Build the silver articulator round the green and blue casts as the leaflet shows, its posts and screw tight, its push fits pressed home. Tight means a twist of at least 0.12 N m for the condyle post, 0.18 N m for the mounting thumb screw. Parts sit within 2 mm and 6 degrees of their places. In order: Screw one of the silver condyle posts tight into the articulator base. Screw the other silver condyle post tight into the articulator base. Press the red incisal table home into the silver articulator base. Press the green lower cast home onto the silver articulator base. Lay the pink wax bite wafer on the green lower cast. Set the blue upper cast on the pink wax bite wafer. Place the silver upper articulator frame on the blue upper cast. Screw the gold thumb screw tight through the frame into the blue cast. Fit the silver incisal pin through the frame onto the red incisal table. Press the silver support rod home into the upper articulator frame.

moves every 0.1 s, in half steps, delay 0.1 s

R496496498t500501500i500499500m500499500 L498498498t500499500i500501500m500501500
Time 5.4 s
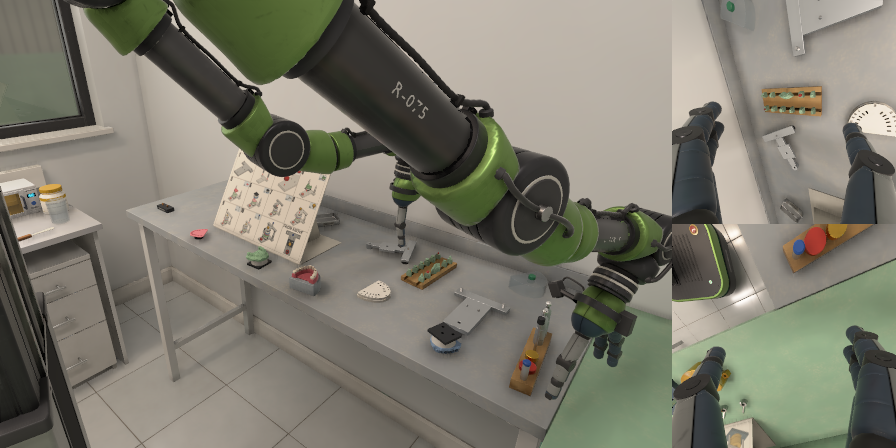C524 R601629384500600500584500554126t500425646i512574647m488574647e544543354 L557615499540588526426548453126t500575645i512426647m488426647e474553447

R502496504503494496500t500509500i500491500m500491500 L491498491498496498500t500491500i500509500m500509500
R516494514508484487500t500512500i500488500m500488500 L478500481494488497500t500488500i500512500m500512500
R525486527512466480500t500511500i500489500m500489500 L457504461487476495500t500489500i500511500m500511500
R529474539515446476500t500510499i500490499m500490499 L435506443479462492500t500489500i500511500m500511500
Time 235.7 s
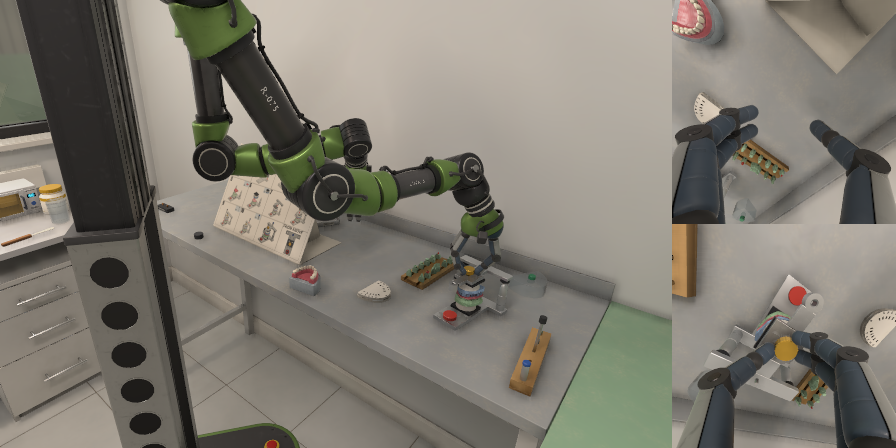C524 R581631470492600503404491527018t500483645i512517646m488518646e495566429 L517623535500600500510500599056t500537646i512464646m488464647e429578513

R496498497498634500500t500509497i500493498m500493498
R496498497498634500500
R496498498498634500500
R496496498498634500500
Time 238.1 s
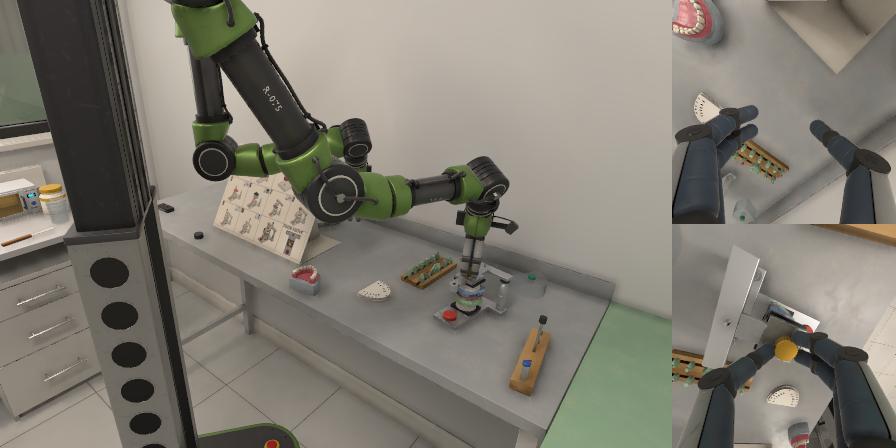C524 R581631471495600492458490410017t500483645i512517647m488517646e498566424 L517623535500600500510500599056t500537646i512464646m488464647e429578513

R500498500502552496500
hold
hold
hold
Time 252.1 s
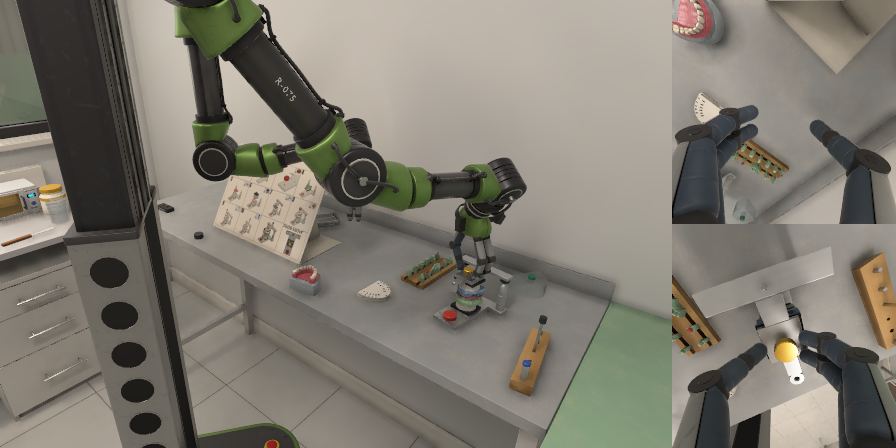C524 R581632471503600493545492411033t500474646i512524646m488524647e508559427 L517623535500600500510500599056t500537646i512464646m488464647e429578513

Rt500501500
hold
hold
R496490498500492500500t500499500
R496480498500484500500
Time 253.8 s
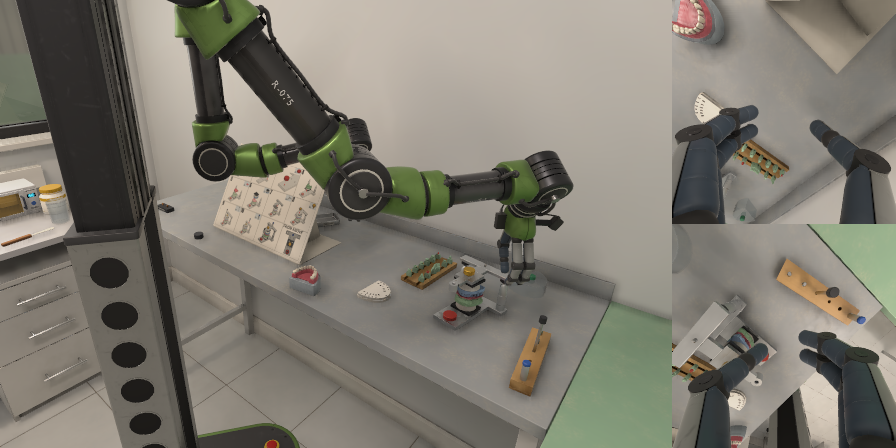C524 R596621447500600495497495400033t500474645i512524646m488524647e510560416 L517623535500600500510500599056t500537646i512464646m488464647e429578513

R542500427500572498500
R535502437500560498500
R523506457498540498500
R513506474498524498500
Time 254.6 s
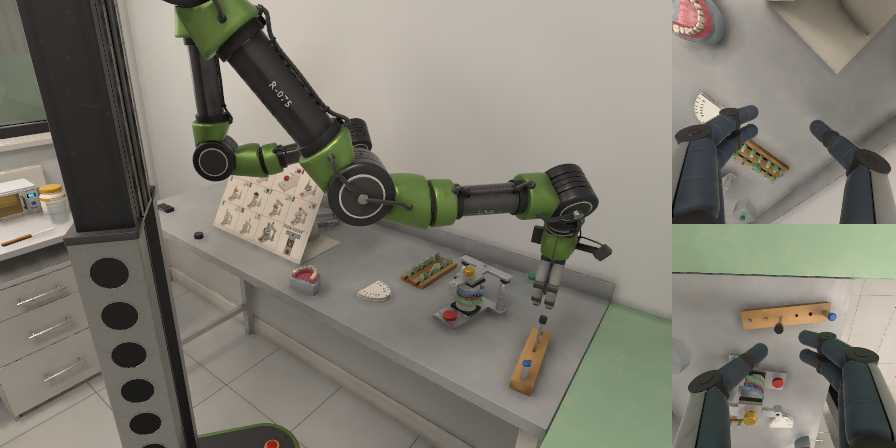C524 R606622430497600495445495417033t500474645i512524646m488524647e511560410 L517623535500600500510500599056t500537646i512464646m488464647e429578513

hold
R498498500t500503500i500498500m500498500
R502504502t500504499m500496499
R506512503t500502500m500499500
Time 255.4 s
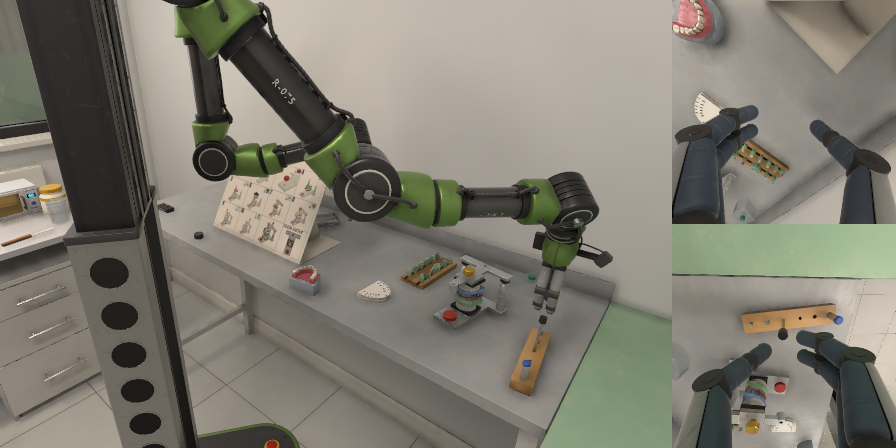C524 R607627430497600496444495417026t500478645i512521646m488521646e514558411 L517623535500600500510500599056t500537646i512464646m488464647e429578513

R498540500t500499500
R498524500
R498508500
hold
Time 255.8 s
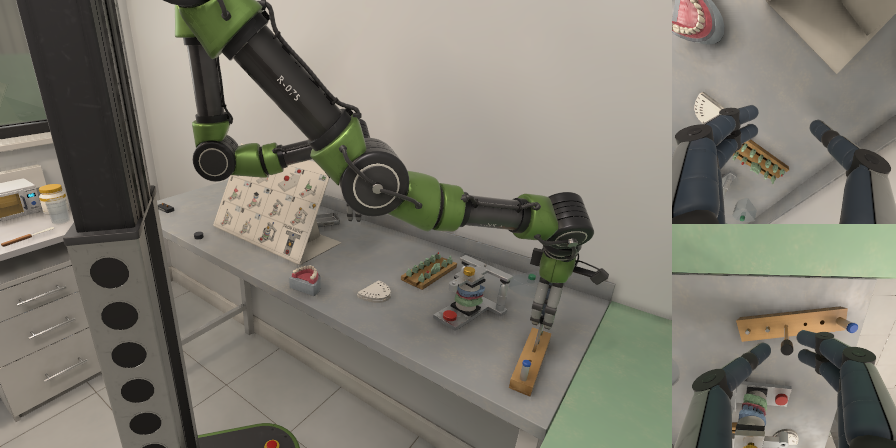C524 R608635431497600496444495417029t500477646i512522646m488522646e516556411 L517623535500600500510500599056t500537646i512464646m488464647e429578513

hold
Rt500504500i500496500m500497500
Rt500505500m500496500
Rt500505500i500496500
Rt500505500i500495500m500496500
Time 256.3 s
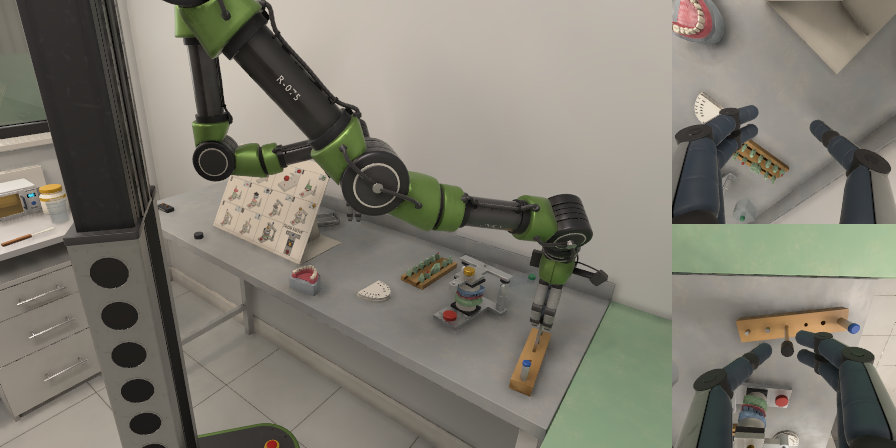C524 R608636431497600496444495417024t500479646i512520646m488521646e516556411 L517623535500600500510500599056t500537646i512464646m488464647e429578513

Rt500505500m500496500
Rt500505500i500496500m500496500
Rt500505500i500495500m500496500
Rt500505500m500496500
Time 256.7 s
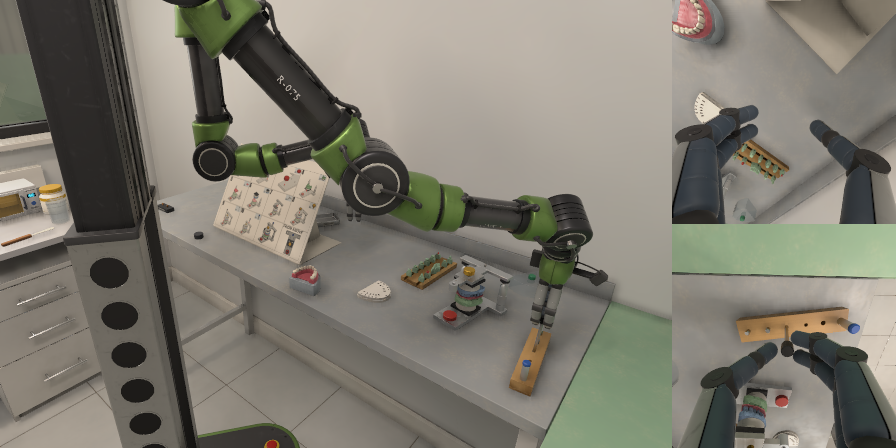C524 R608636431497600496444495417014t500485646i512515646m488516646e516556411 L517623535500600500510500599056t500537646i512464646m488464647e429578513

Rt500505500i500495500m500496500
Rt500505500i500495500m500496500
Rt500501500i500498500m500499500
Rt500503498i500498499m500498499
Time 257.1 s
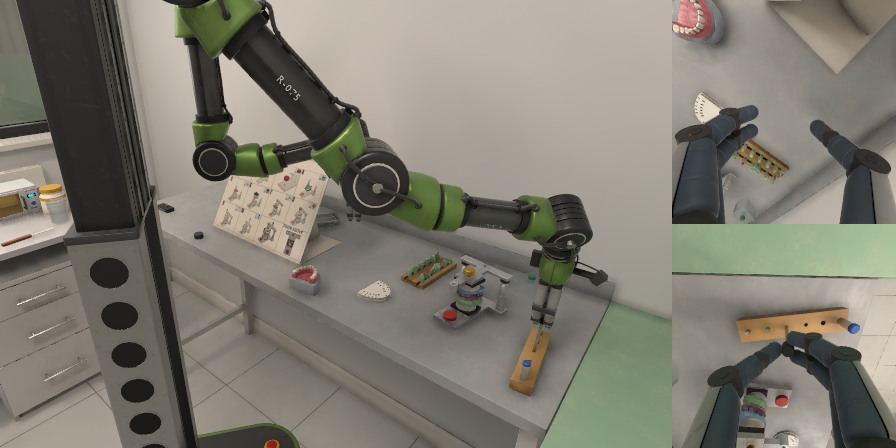C524 R608636431497600496444495417005t500490646i512511647m488513647e516556411 L517623535500600500510500599056t500537646i512464646m488464647e429578513

hold
Rt500505498i500497499m500497499
hold
hold
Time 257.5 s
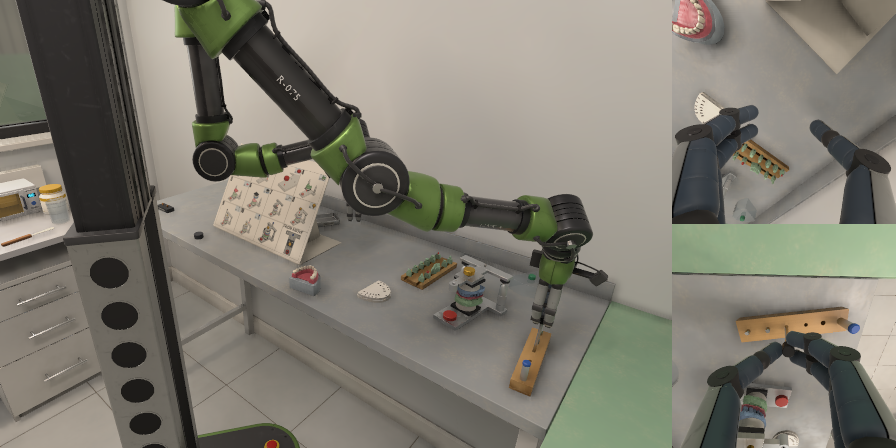C524 R608636431497600496444495417004t500490645i512511647m488513646e516556411 L517623535500600500510500599056t500537646i512464646m488464647e429578513

R494498499
R492498497500498500500
R489498495
R489498495
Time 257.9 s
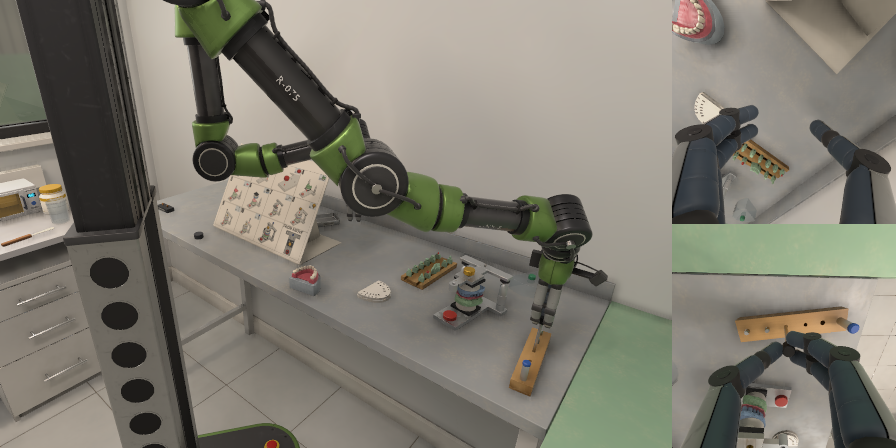C524 R607636430497600496445495417004t500491645i512511647m488513647e515556411 L517623535500600500510500599056t500537646i512464646m488464647e429578513

hold
hold
hold
hold
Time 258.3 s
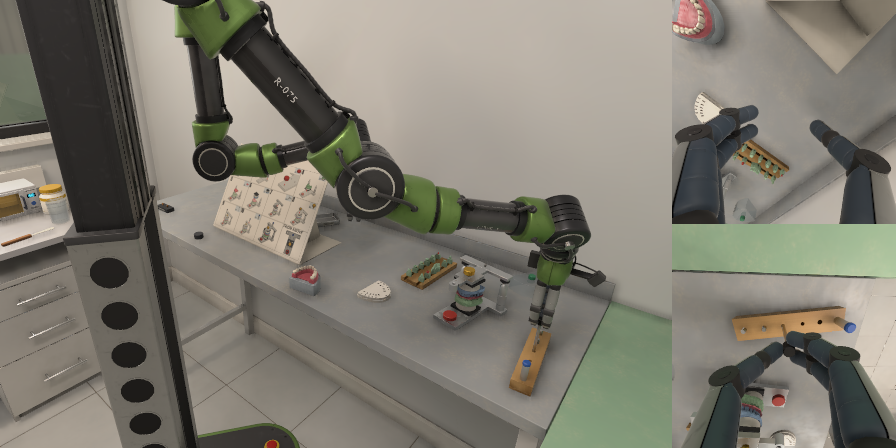C524 R606636430497600496445495417004t500491645i512511647m488513647e514557411 L517623535500600500510500599056t500537646i512464646m488464647e429578513

Ri500496498m500495498
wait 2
R498496500m500496499
R498492500
R498486500
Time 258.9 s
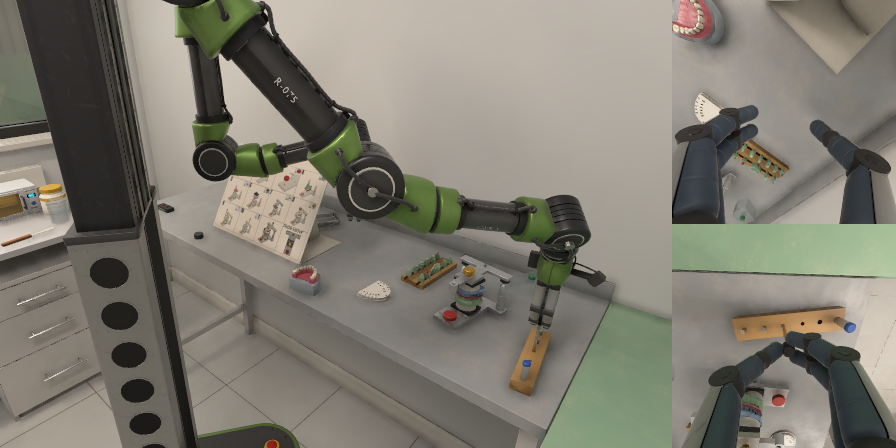C524 R606636430497600496445495417003t500491645i512510646m488512646e514557411 L517623535500600500510500599056t500537646i512464646m488464647e429578513

R496480500
R496470500
R496458500
R496444502
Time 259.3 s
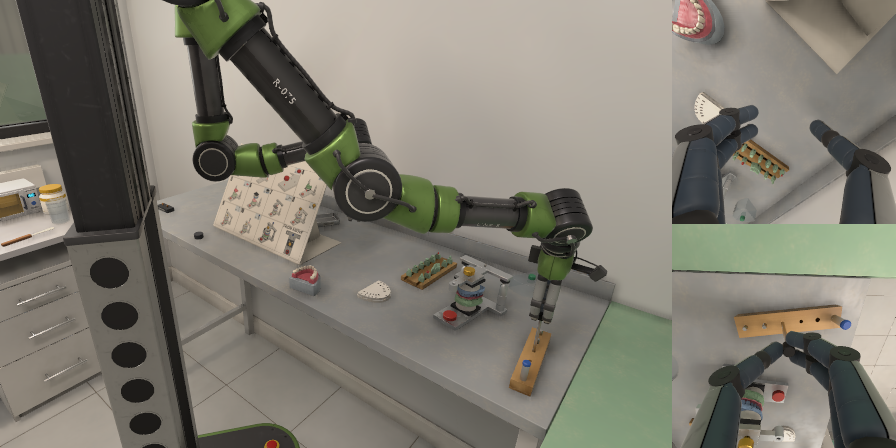C524 R606632430497600496445495417003t500491645i512510646m488512647e513558410 L517623535500600500510500599056t500537646i512464646m488464647e429578513

R491434507500502500500
R476428519498506500500
R460426535498510500500
R440424554498514502500m500495498
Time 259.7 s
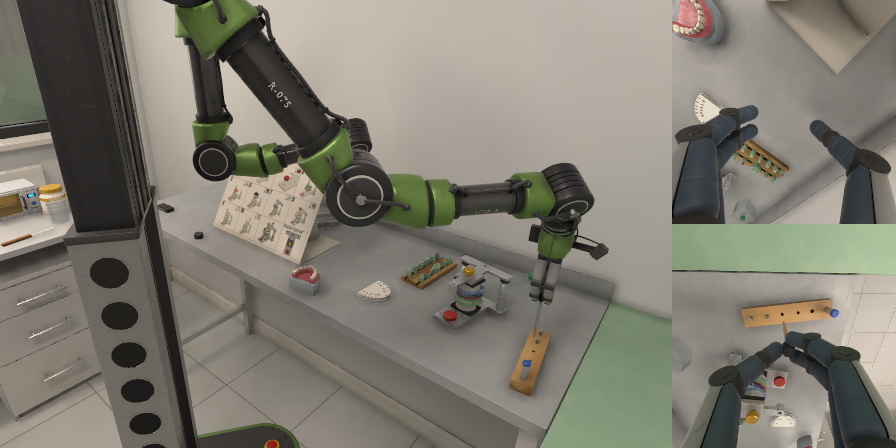C524 R604621432497600495443495418003t500491645i512510646m488512647e510560411 L517623535500600500510500599056t500537646i512464646m488464647e429578513

R424428570498520502500t500504498
R411436583498522502500t500505498i500495498
R404448590498524502500
R402464590498524502500
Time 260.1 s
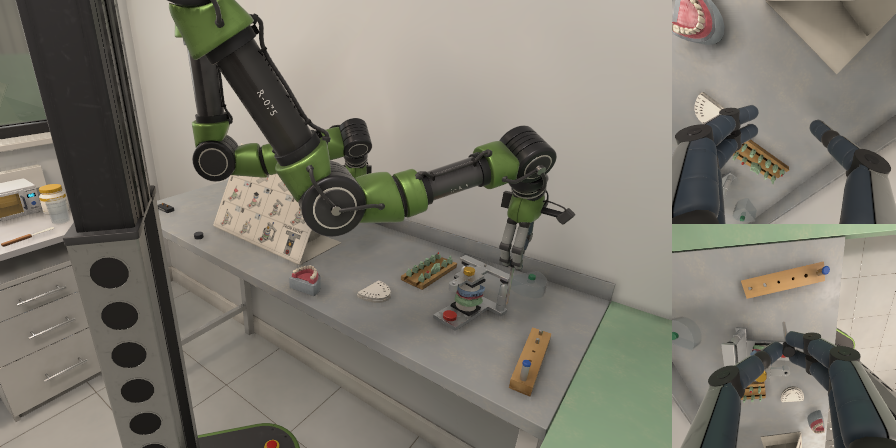C524 R591609444496600495434494425003t500491645i512510646m488512646e500566415 L517623535500600500510500599056t500537646i512464646m488464647e429578513

R404480588498522502500m500495498
R416496575498520502500
R434504558498516502500
R458508537
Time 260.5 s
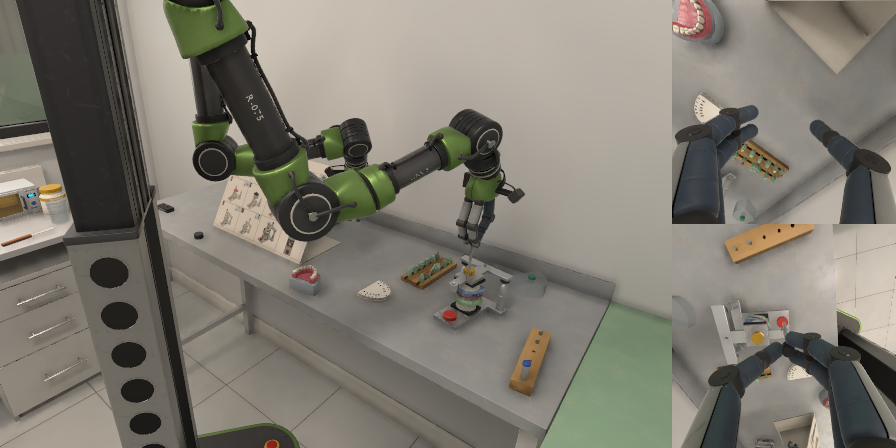C524 R575606459495600494425492434003t500491645i512510646m488512646e489571418 L517623535500600500510500599056t500537646i512464646m488464647e429578513

R476508521500504502500
hold
hold
hold
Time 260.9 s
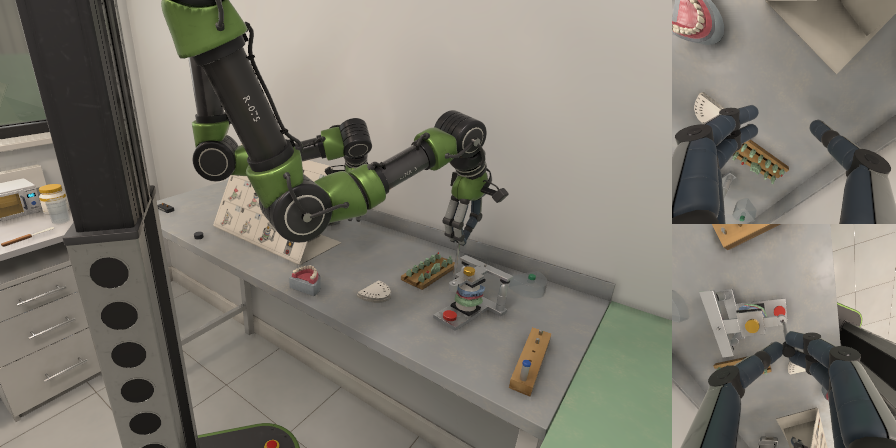C524 R571607463494600494423491437003t500491645i512510646m488512646e485572419 L517623535500600500510500599056t500537646i512464646m488464647e429578513

hold
R496504498502502498500
R496508498503502496500
R496512498505502495500
R498510498
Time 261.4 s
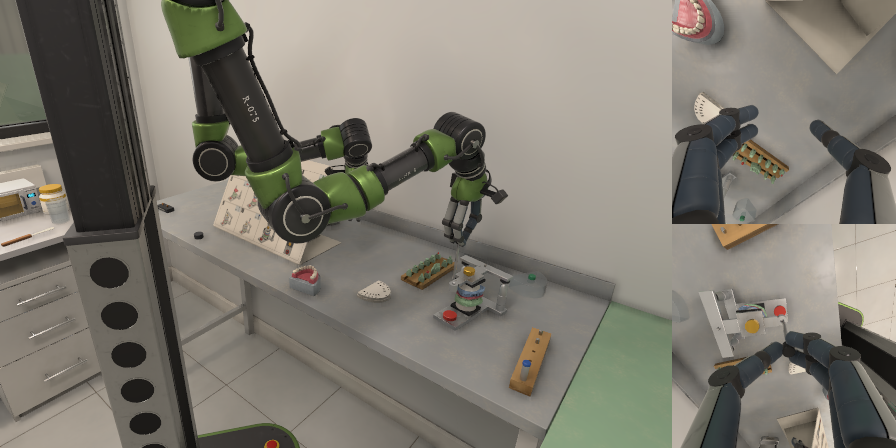C524 R571608463494600495423492437003t500491645i512510646m488512646e484572419 L517623535500600500510500599056t500537646i512464646m488464647e429578513

hold
hold
R498500500
hold
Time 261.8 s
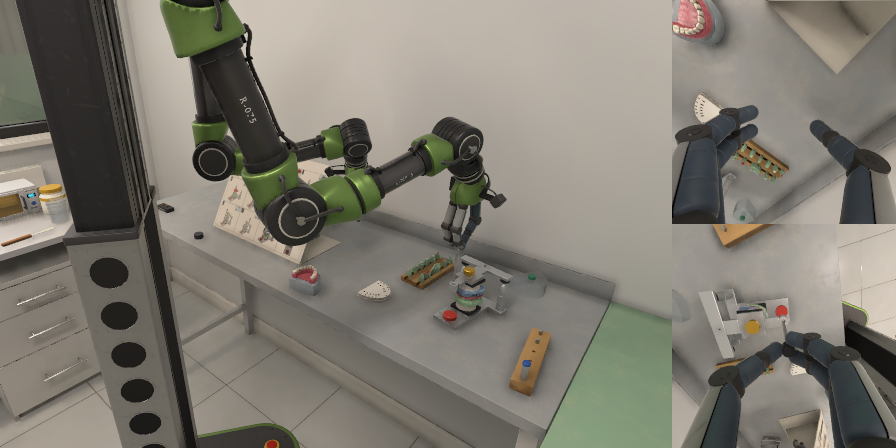C524 R571609463496600497422495437003t500491645i512510646m488512646e483573418 L517623535500600500510500599056t500537646i512464646m488464647e429578513

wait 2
R498500498502500498500
hold
R498504500
R498506500
